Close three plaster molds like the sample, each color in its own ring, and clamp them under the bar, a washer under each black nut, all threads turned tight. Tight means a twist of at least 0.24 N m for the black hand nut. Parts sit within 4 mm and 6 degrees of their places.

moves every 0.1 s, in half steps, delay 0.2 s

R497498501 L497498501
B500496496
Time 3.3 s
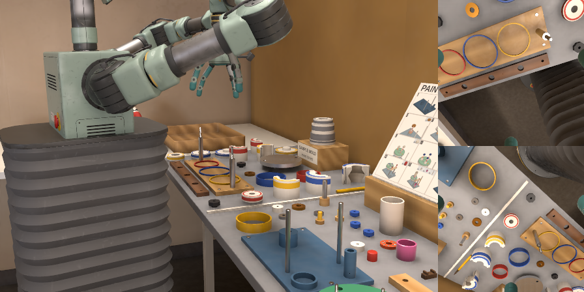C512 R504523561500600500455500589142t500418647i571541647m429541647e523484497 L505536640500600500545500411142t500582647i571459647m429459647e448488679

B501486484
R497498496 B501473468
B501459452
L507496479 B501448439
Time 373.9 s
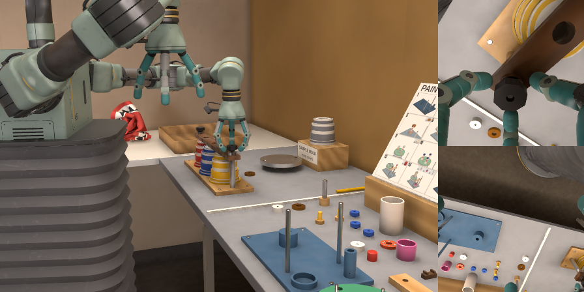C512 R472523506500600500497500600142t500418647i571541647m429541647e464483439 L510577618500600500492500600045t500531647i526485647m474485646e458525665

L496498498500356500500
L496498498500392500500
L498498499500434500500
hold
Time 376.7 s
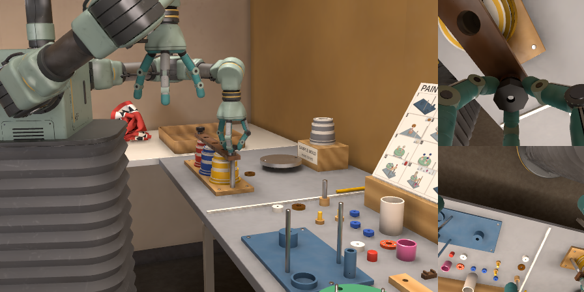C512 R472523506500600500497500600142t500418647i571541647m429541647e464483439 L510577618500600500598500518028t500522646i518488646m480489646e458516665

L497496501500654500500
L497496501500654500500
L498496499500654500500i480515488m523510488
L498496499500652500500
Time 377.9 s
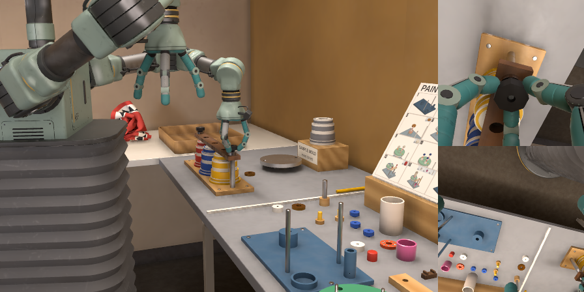C512 R472523506500600500497500600142t500418647i571541647m429541647e464483439 L510578618500600500445500416028t500522646i519489646m480489646e458506664

L498496499500646500500
L498496499500610500500
hold
hold
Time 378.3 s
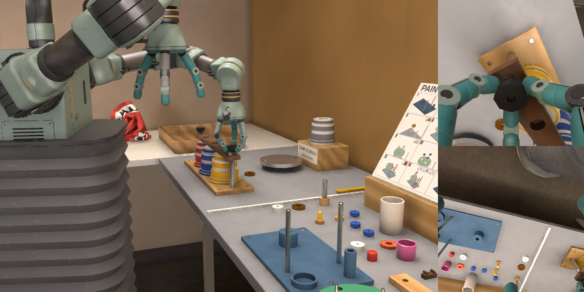C512 R472523506500600500497500600142t500418647i571541647m429541647e464483439 L510578618500600500402500478028t500522646i519489646m480489646e458503664

hold
L496496500502504501500
hold
hold
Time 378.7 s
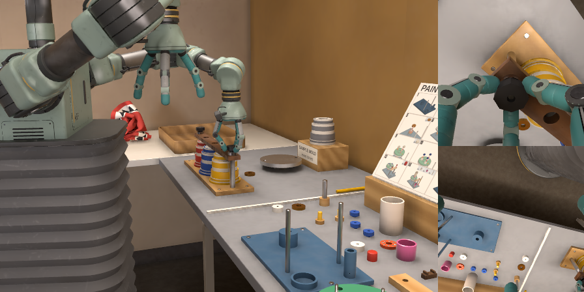C512 R472523506500600500497500600142t500418647i571541647m429541647e464483439 L510578618500600500400500498028t500522646i519489646m480489646e458502663

L496496498500498500500t500487495i484512492m517507492
L496496498500494500500t500496499i494504498m506503498
L496496498500482500500t500501500i501500500m499500500
L496496498500468500500t500502500i502499500m498499500
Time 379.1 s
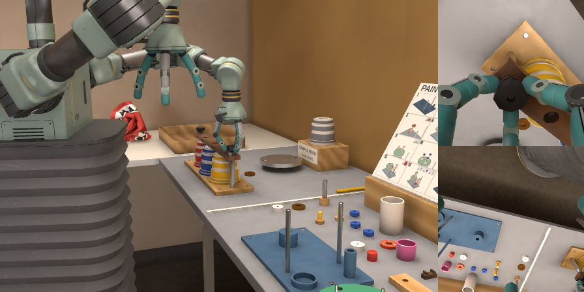C512 R472523506500600500497500600142t500418647i571541647m429541647e464483439 L510578618500600500400500498029t500522646i519489647m480488646e458502663

L498496499500440500500t500503499i502499499m498499499
L498496499500414500500t500504499i503498499m497498499
L497498501500388500500t500506500i505497500m495498500
L497498501500370500500
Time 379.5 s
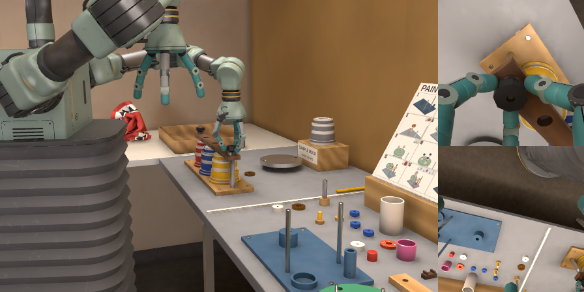C512 R472523506500600500497500600142t500418647i571541647m429541647e464483439 L510577618500600500402500480035t500525646i522488647m478487646e458503663

L497498501501358498500t500502501m498499501
L498498499501352498500
L496498498500350500500
L498496499500350500500
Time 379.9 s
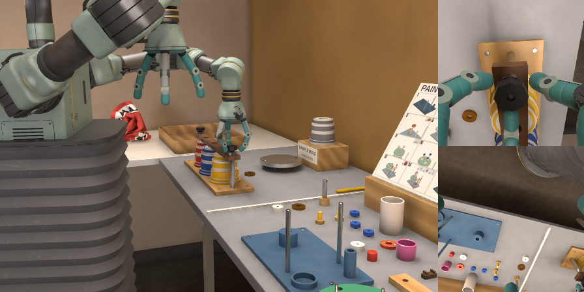C512 R472523506500600500497500600142t500418647i571541647m429541647e464483439 L510577618500600500434500425044t500530646i526485647m474485647e458505664

L496496498500350500500
L498496499501350498500
L498498499501348498500
L498498499500348500500
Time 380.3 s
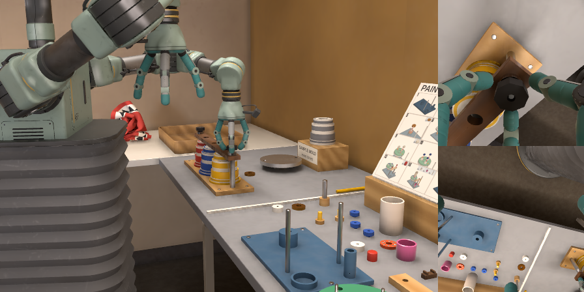C512 R472523506500600500497500600142t500418647i571541647m429541647e464483439 L510577618500600500504500400044t500530647i526485647m474485647e458508664

L497498501500348500500
L497498501500350500500
L497498501501350498500
L496498498500350500500
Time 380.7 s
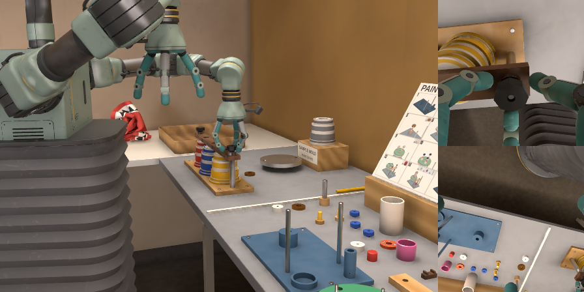C512 R472523506500600500497500600142t500418647i571541647m429541647e464483439 L510577618500600500573500431044t500530647i526485647m474485647e458511665

L496496498501348498500
L496496498500348500500
L498496499500348500500
L498498499500350500500
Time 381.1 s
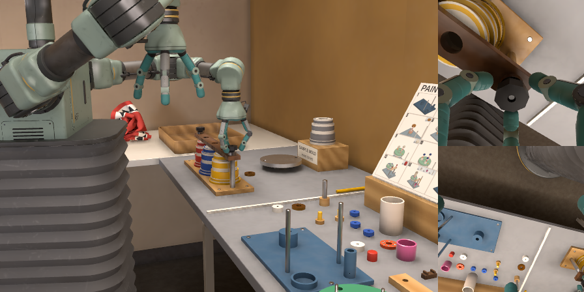C512 R472523506500600500497500600142t500418647i571541647m429541647e464483439 L510577618500600500600500501044t500530647i526485647m474485647e458515665

L498498499500350500500
L498498499500350500500
L498498499500348500500
L498498499500348500500
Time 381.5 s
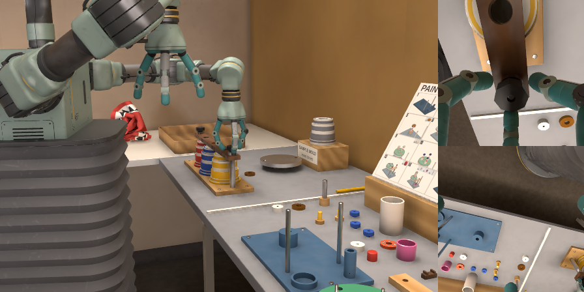C512 R472523506500600500497500600142t500418647i571541647m429541647e464483439 L510577618500600500571500570044t500530647i526485647m474485647e458518665

L498498499500348500500
L498498499500350500500t500501500
L498496499500350500500
L496498498500350500500
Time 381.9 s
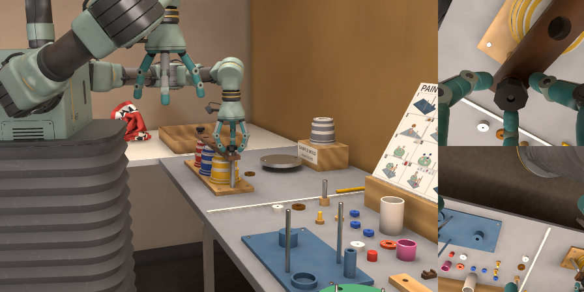C512 R472523506500600500497500600142t500418647i571541647m429541647e464483439 L510577618500600500501500600044t500530647i526485647m474485647e458523665

L496496498500348500500
L496498498500356500500
L498498499500392500500
L498498499500434500500
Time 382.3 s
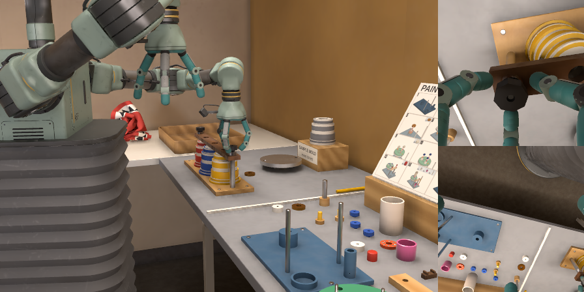C512 R472523506500600500497500600142t500418647i571541647m429541647e464483439 L510577618500600500432500573045t500531647i526485647m474485647e458528664

hold
hold
hold
hold
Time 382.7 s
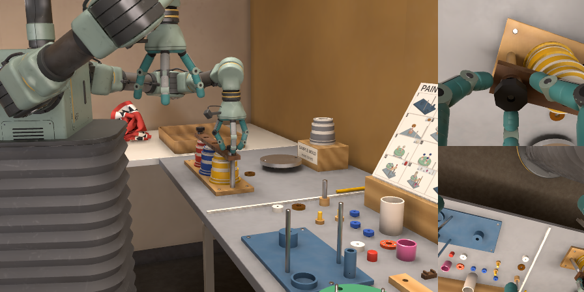C512 R472523506500600500497500600142t500418647i571541647m429541647e464483439 L510577618500600500410500543045t500531647i526485647m474485647e458531664

L497496501500502500500t500495500i496502500m504502500
L497496501500506500500i495502500m505503500
L497496501500516500500t500495500i495502500m505503500
L498498499501528498500t500495500i495503500m505503500
L498498499501552498500t500495500i495503500m505503500
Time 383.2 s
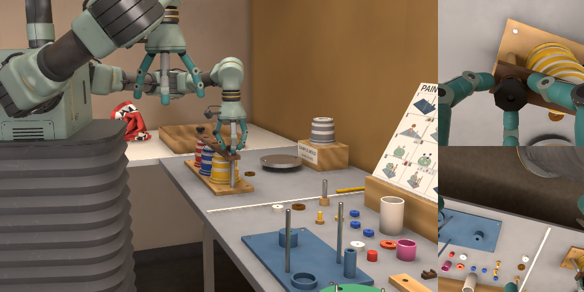C512 R472523506500600500497500600142t500418647i571541647m429541647e464483439 L510577618500600500410500543038t500527647i524486647m477486647e458531664

L496498498500578500500t500499500i499501500m505503500
L496498498500608500500t500496498i495504497m506503497
L496498498502628501500t500489495i487509493m515506492
L496498498500642500500t500487494i484511491m518507490
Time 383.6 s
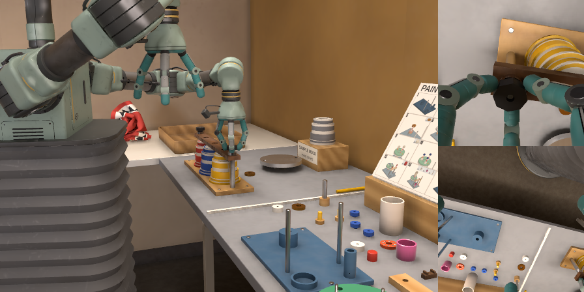C512 R472523506500600500497500600142t500418647i571541647m429541647e464483439 L510577618500600500420500560031t500524647i520487647m479490648e458529664

L496496498500648500500t500488495m517506492
L496496500500652500500t500487495i483512491m519507491
L496496500500652500500t500486494i481513490m521508490
L496496500500652500500t500484493i479514488m523509488
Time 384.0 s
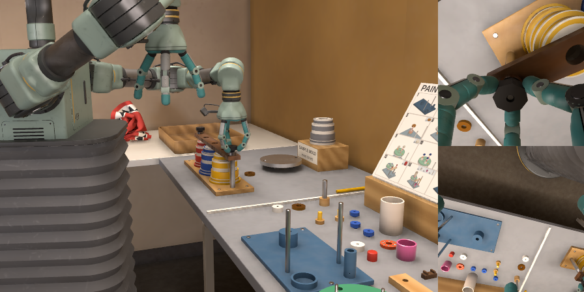C512 R472523506500600500497500600142t500418647i571541647m429541647e464483439 L510578618500600500476500597028t500522646i519488646m481491646e458525665

L496496500500652500500
L496496500500652500500
L496496500500654500500i480514488m524508488
L496496500500654500500
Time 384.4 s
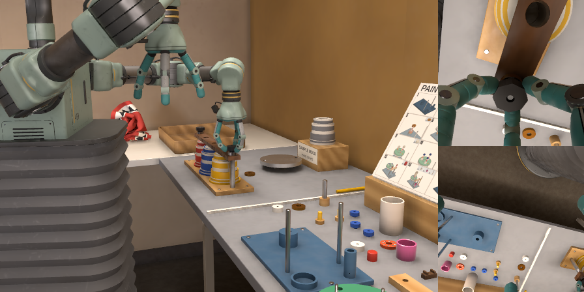C512 R472523506500600500497500600142t500418647i571541647m429541647e464483439 L510578618500600500550500586028t500522646i519488646m480491646e458520665

L496496500500654500500
L496496500500652500500
L496496503500652500500
L496496503500652500500
